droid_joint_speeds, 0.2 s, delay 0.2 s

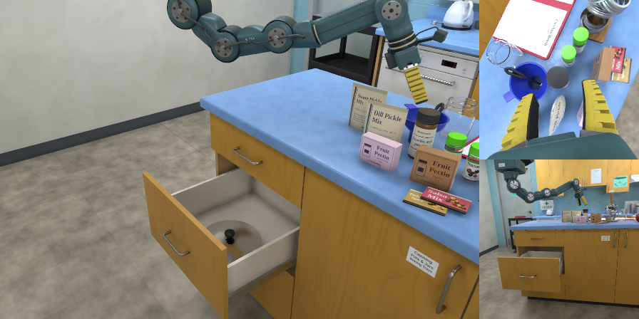R joints 57 53 38 25 3 -90 -5, 322 -580 666, 29 -35 -89, -77 -63 0, 75. Torso joints 325. Base. Camera -624 -1064 1024, 52 69 -50, 80 -61 0

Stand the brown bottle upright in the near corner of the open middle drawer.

[-0.02, 0.26, -0.44, -0.19, -0.01, 0.35, 0.02, 0.18, 0.000, 0.000, 0.000, 0.00]
